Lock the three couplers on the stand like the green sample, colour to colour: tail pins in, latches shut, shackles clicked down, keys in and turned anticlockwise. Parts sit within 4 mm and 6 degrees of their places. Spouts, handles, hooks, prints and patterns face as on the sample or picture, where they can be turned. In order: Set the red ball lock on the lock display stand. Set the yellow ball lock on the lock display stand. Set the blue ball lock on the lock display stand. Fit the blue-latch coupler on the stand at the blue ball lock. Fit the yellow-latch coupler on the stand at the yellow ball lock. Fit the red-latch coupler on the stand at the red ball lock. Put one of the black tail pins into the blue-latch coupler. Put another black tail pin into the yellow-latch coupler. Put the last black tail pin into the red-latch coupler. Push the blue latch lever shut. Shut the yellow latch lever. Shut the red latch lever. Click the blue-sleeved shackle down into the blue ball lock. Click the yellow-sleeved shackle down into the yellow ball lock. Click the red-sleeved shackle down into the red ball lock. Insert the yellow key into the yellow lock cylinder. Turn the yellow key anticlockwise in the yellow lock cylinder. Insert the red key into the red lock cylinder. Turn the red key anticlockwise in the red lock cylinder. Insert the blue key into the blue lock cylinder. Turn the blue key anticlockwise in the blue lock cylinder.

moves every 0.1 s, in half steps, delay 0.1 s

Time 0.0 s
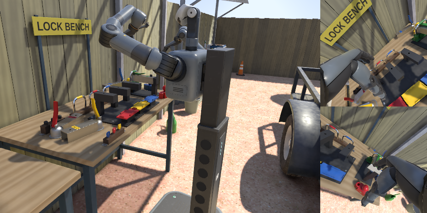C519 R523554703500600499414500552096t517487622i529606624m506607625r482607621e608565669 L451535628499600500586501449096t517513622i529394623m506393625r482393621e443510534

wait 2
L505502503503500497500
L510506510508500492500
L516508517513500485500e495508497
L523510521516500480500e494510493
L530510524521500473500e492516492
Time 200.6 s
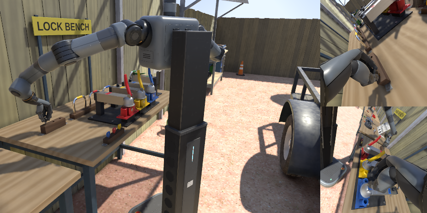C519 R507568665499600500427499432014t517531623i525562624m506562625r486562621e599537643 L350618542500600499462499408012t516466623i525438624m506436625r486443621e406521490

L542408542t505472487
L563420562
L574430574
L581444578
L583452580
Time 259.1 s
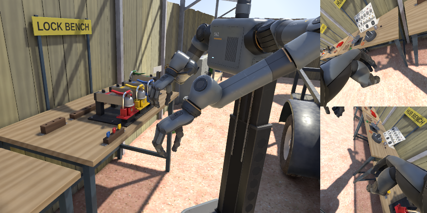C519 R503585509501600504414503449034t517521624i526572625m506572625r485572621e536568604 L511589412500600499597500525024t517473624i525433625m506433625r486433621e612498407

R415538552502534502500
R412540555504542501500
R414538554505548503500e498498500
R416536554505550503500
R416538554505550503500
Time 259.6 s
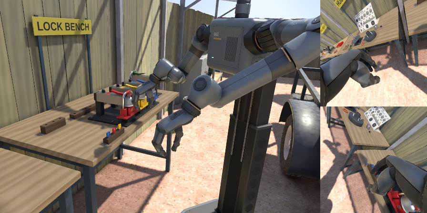C519 R480596524502600507401503487034t517521624i526572625m506572625r485572621e537567606 L511589412501600499597500525024t517473624i525433625m506433625r486433621e612498407

R417540551505548503500
R417542551505546503500
R419544551505544503500
R426546545505536503500e479496480
R437544539503526503500e478494486
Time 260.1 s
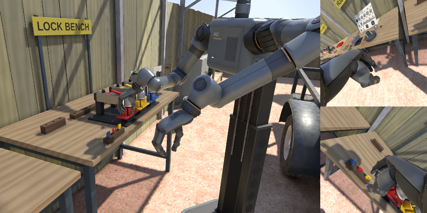C519 R458608539505599510404501528034t517521624i526572625m506572625r485572621e533568600 L510590413501600499597500525024t517473624i525433625m506433625r486433621e612498407

R450542532500518502500
R464540524500512502500
R478532513
R489524507
R497514503500500500500
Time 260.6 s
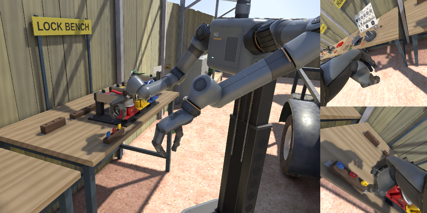C519 R449618545504599511407500537034t517521624i526572625m506572625r485572621e531567598 L510589413501600499597500525024t517473624i525433625m506433625r486433621e612498407

hold
hold
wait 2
R502514500t500505500i500495500m500494500r500495500
R504526501
R504532501t500505500m500494500r500495500
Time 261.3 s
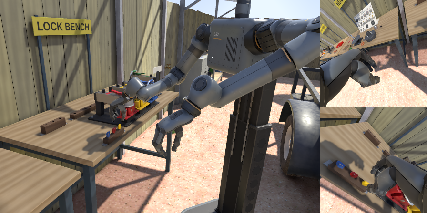C519 R450620545505599511407500537030t517523624i526570625m506569625r485570621e532568597 L511589413501600499597500525024t517473624i525433625m506433625r486433621e612498407

R502532502500502502500t500504500i500495500m500494500r500495500
R502530502t500504500i500495500m500494500r500495500
R502524502500500500500t500504500i500495500m500494500r500495500
R500518500t500504500i500495500m500494500r500495500
R500512500t500504500i500495500m500494500r500495500
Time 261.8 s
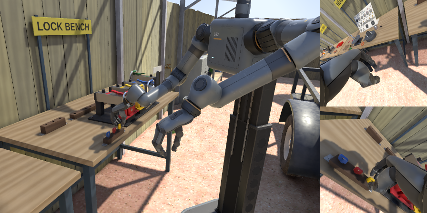C519 R450629545505599511408500538014t517530624i525562625m506559625r486562621e533568596 L511589413501600499597500525024t517473624i525433625m506433625r486433621e612498407

R500506500t500505500i500495500m500494500r500495500
R500502500t500505500i500495500m500494500r500495500
Rt500505500i500495500m500499499r500495500
Rt500505500i499495500m500500499r500495500
Rt500501500i500499500m500497499r501494500
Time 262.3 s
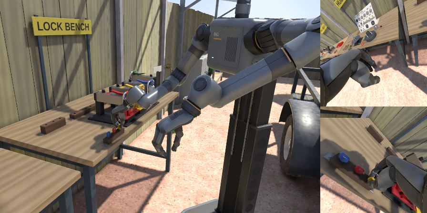C519 R450629545504599511407500538004t517535624i524556625m506555625r487555621e533568596 L510589413501600499597500525024t517473624i525433625m506433625r486433621e612498407

Rt501512496i499493497m500492498r501494500
Rt503524489i499487493m500489495
Rt504532484i499482491m500487493
R502496500
R502478500i499482492m500486494r500499500
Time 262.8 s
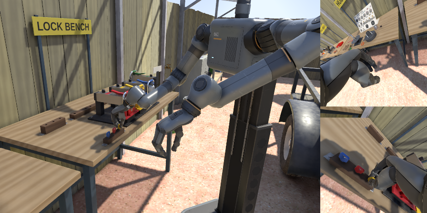C519 R450629545504599511407500538000t516538623i524555624m506555625r487548621e533569596 L510590413501600499597500525024t517473624i525433625m506433625r486433621e612498407

R502456502t505529486m500486493e495492513
R513438513507494505500e499490531
R525432531516486509500
R543448554527478512500
R552470568536472516500
